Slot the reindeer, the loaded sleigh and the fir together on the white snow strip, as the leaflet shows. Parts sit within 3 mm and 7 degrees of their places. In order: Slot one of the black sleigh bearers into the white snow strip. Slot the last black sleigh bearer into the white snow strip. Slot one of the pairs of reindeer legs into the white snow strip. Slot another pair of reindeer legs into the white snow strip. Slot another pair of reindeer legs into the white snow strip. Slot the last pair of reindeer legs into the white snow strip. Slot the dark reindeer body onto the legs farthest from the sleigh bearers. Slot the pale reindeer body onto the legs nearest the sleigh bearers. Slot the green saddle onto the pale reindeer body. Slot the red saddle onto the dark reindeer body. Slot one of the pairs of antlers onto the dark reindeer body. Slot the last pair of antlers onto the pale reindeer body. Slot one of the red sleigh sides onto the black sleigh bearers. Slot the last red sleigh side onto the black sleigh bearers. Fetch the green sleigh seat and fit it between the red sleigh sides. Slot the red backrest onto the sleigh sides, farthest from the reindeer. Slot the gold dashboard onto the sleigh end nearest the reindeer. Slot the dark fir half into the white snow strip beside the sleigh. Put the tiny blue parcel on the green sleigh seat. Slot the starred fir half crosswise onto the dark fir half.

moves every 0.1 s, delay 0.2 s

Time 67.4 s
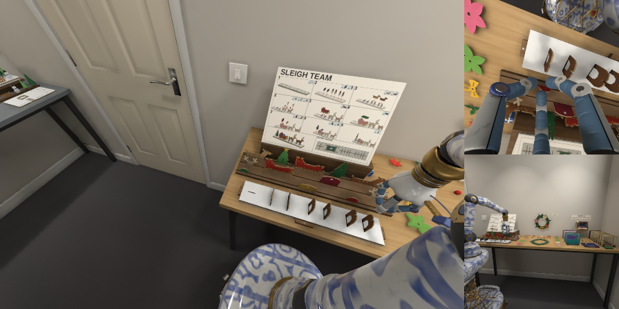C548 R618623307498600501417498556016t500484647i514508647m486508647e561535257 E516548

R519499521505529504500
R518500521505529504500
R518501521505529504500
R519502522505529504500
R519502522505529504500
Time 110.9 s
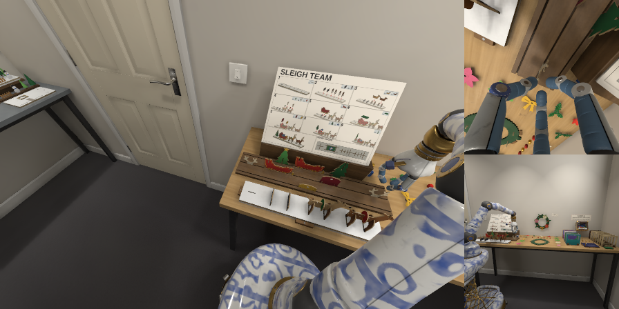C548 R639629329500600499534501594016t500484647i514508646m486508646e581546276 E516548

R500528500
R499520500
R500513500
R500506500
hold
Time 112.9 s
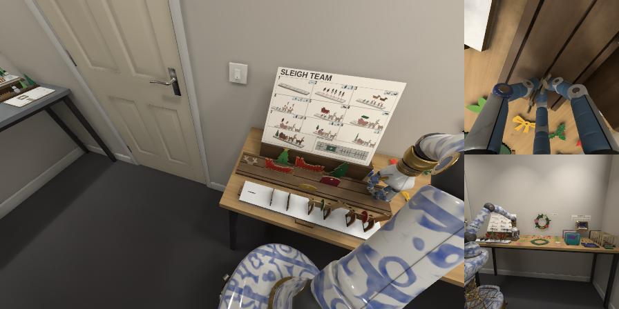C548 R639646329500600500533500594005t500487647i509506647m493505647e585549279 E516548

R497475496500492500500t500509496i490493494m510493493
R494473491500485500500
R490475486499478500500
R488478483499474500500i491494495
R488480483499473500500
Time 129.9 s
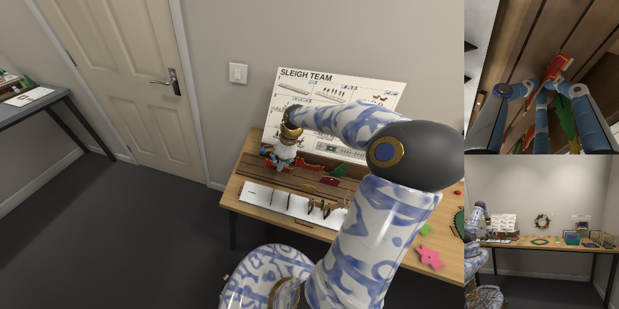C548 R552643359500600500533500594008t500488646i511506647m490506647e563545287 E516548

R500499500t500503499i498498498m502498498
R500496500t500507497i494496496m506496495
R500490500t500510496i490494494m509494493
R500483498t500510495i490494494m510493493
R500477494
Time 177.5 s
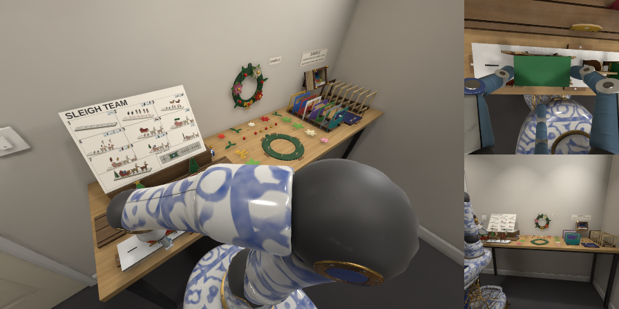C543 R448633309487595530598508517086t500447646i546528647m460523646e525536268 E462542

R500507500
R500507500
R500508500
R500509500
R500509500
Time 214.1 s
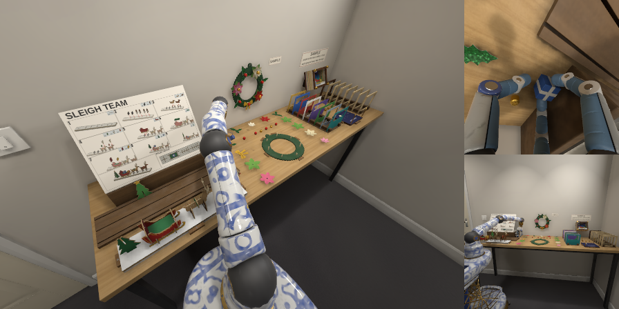C543 R476649419481597485423476441037t500473647i522513646m476514646e489583347 E462542

Rt500501499i497498499m503498499
Rt500503498i494497497m506497497
R502500501t500503498i493497497m506497497
R505500502t500505499i492497497m507497497
R509500503
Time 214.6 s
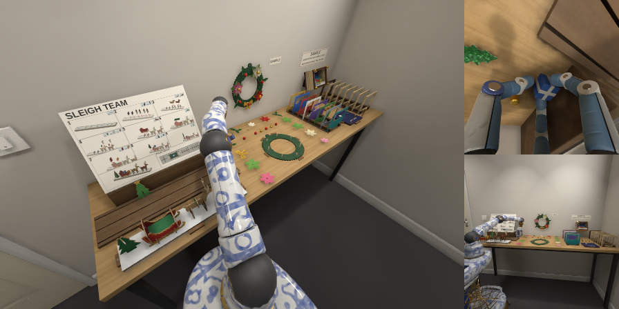C543 R477649419481597485423476441030t500479645i521510646m479511646e490583347 E462542

R513499503t500502500m507498498
R514499504
R512500503
R507500502
R503500501
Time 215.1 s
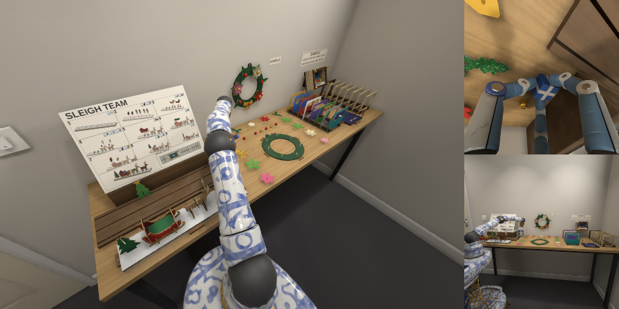C543 R482649421481597485423476441026t500483645i520509646m479510646e492584348 E462542

hold
hold
hold
R500499500t500498500i494499498m506499498
Rt500493501i499502500m501502500
R500499500t500488502i505506501m496505501
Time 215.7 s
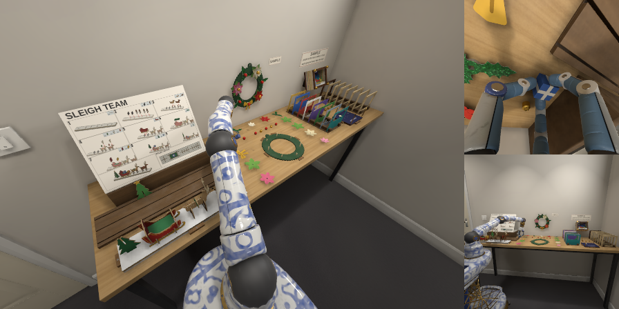C543 R483650421481597485423476441026t500483645i520509646m479510646e494584349 E462542

Rt500488502i507507501m494506501
R499500500501500498500t500492501i507506500m494505500
R499500499503500496500i504503500m496503500
R498500499504500495500
R498499498505500493500
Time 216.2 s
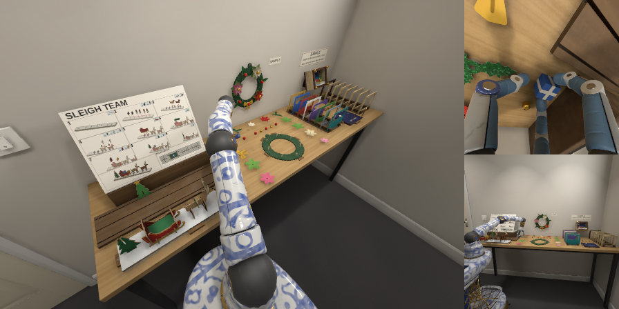C543 R483649421482597486423477441045t500469647i526515647m474515647e493584349 E462542

R498500498506500491500
R497499498507500491500
R498499498507500492500
R499499499505500494500
hold
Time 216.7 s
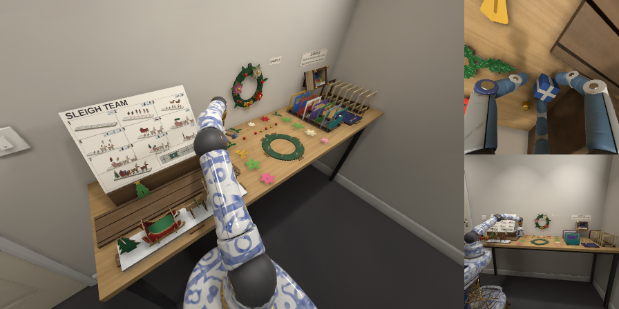C543 R483649421494600495421493439048t500468647i528516647m472516647e486578343 E462542

R500500500501500498500
hold
R500500500500500500500
R500500500
Rt500503500i498498500m502499500
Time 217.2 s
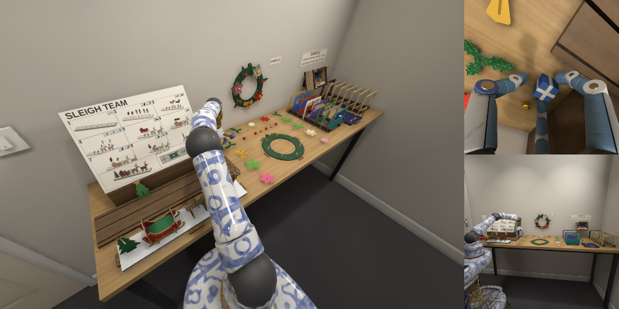C543 R483649421501600500421501439048t500468647i528516647m472516647e482575340 E462542

R498500498500501500500t500509500i493496500m507496500
R497501498500502500500t500512500i490494500m510494500
Rt500511500i490494500m510494500
Rt500505500i495497500m504497500
Rt500501499i497499498m503499498
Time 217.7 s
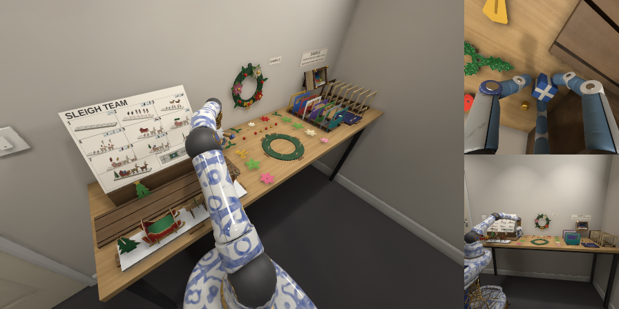C543 R482649420500600500420500440035t500476647i523513647m477513647e482575339 E462542

Rt500503498i493497496m508497496
hold
Rt500503498m507497497
hold
hold
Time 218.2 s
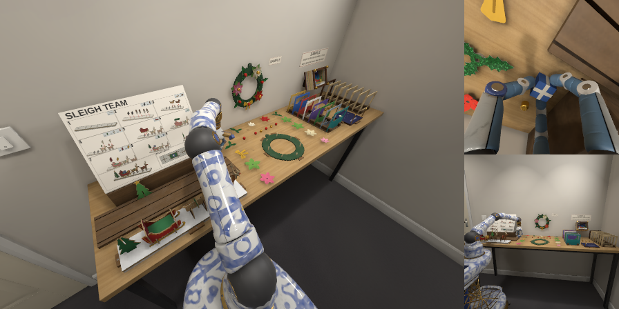C543 R482650420500600500420500440028t500481646i521511646m479511646e482575339 E462542

hold
R500499499
R500494499
R500487500
R500477500e501497498
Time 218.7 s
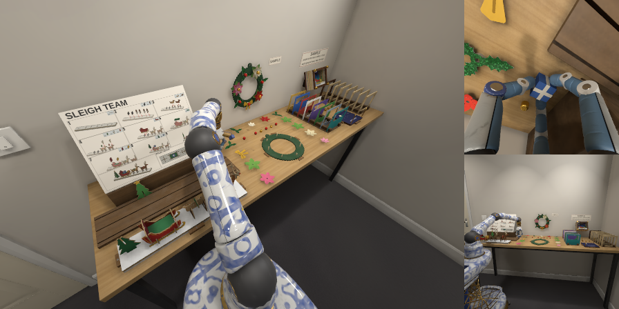C543 R482650420500600500420500440028t500481645i521511646m479511646e482575339 E462542

R500468500e502496498
R499457500
R500449498
R496448485
R490452471
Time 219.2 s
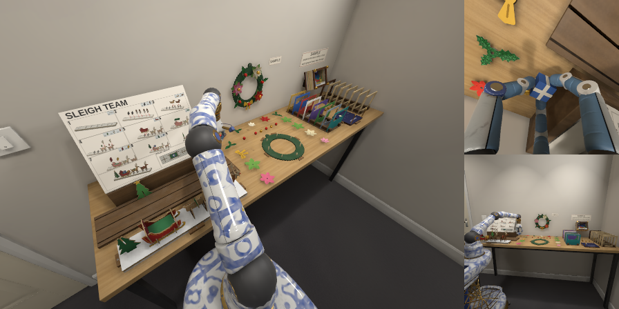C543 R481636420500600500420500440028t500481645i521511646m479511646e483573338 E462542

R483463455
R480476444e487459445
R478485438
R478490437
R478493436499501499500
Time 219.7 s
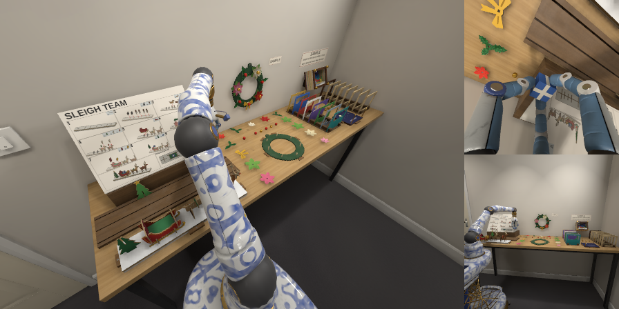C543 R475615403500600501420500441028t500481645i521511646m479511646e482557321 E462542

R478495436
R477497436
R478498436
R477500436m507499497
R477501436
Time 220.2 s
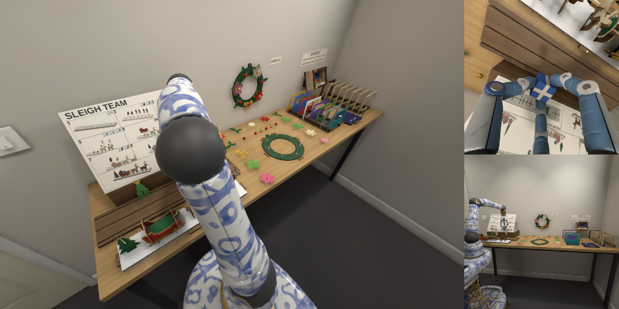C543 R464611370500600501419500441028t500481645i521511646m479511646e490541293 E462542

R477503436
R478505436i492498497m507498498
R479508440
R480510444
R483514453
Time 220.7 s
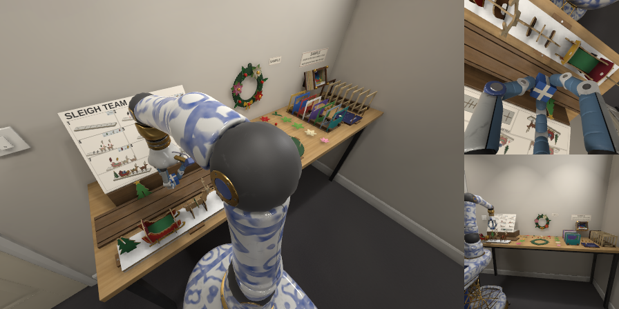C543 R452612337500600501419501441028t500481645i521511646m479511646e510536281 E462542

R487518462
R492522478
R497523492499501501500
R499519499
R500513500
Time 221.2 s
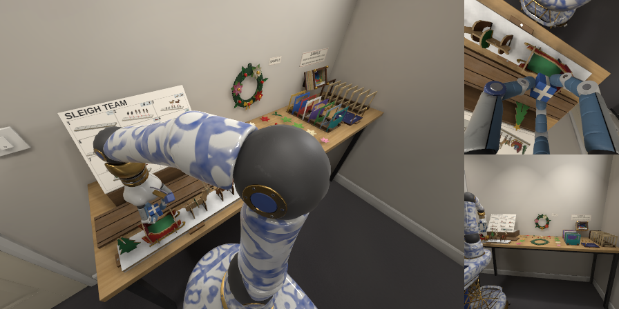C543 R445620315501600500419501441028t500481645i521511646m479511646e514535279 E462542

hold
hold
hold
R500503500498499501500
R500507500497499502500
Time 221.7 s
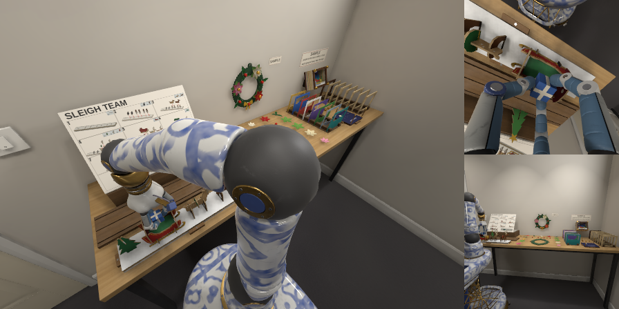C543 R444626315500600500418500442028t500481645i521511646m479511646e512535279 E462542

R501510500498500502500
R501511500t500502500
R500511500
R500511500
R500510500
